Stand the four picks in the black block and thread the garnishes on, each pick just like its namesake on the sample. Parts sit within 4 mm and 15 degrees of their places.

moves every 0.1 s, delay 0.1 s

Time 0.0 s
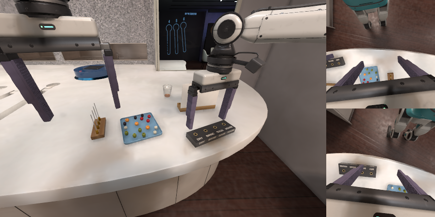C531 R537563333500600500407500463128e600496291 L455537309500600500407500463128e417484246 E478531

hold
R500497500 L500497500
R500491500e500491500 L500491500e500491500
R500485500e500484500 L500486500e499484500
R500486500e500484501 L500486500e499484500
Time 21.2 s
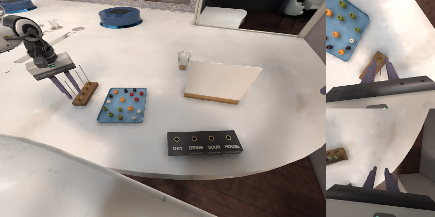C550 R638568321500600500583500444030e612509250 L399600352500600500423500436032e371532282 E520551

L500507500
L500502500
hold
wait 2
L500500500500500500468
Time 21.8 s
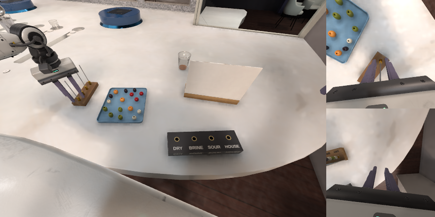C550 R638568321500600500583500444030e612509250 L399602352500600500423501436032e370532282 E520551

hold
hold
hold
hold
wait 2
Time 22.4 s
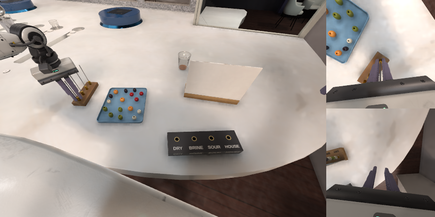C550 R638568321500600500583500444030e612509250 L399602352500600500423501436011e370532282 E520551

hold
L500493500
L500485500
L500472500
L500460500
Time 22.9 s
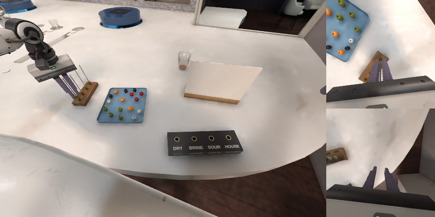C550 R638568321500600500583500444030e612509250 L399595352501600501423501436011e370532282 E520551

L501450500
L501447500
L500449500
L503456499
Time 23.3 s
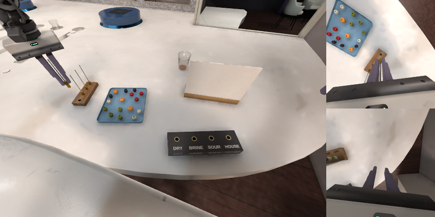C550 R638568321500600500583500444030e612509250 L399573352501600501423501436011e372527284 E520551

L511469496
L521482494
L535495490
L546503486
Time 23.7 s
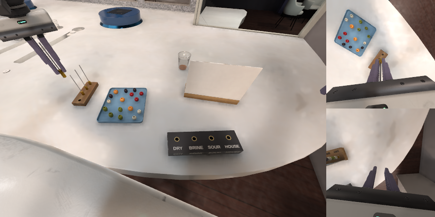C550 R638568321500600500583500444030e612509250 L408564349500600501423500436011e374523287 E520551

L551506484
L553507483
L553508483
L553508484
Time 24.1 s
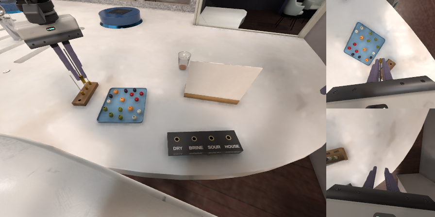C550 R638568321500600500583500444030e612509250 L431567341499600501423500436011e378519292 E520551

L554508484e518481517
L554507483
L553507483
L553508484
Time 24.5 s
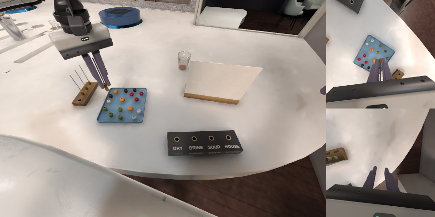C550 R638568321500600500583500444030e612509250 L453570334499600501423500436011e387511300 E520551

L554508484
L554507483
L554507484500500499500
L554507484
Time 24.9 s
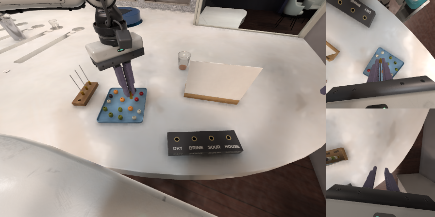C550 R638568321500600500583500444030e612509250 L476573327499600501423500436011e403505310 E520551

L554507484e547487517
L554507484
L554507484
L554508484
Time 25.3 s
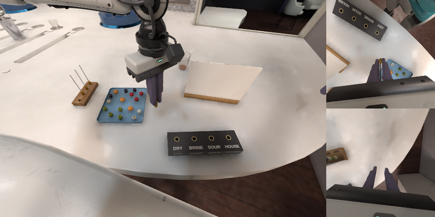C550 R638568321500600500583500444030e612509250 L499576319499600500423500436011e425500316 E520551

L554508484e553496505
L555507484500500499500e554497501
L554507484e553501499
L554507484e552504496
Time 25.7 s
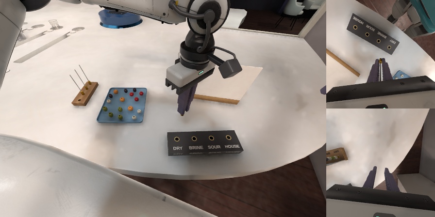C550 R638568321500600500583500444030e612509250 L522580312499600500423499436011e449500317 E520551

L553507484e551506492
L553507484e551508489
L554508485e550510485
L552510485
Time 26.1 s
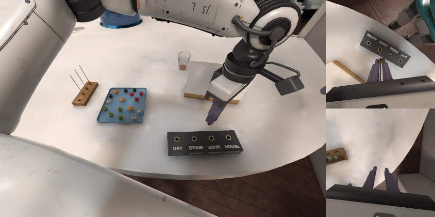C550 R638568321500600500583500444030e612509250 L545583304499600500423499436011e472503312 E520551

L543514488
L533516491
L519516496
L509512499
